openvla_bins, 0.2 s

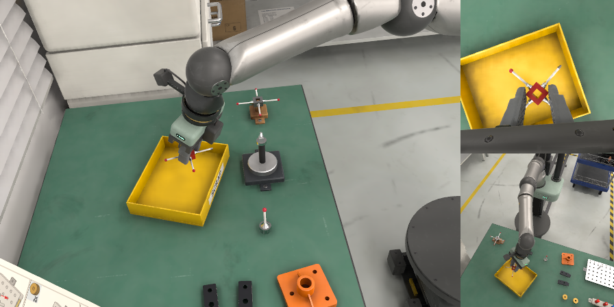R -80 -5 903, -22 56 80, 50 -64 58, 29. Camera 696, -8 -71 -70

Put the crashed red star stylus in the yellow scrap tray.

129 134 134 128 128 128 35
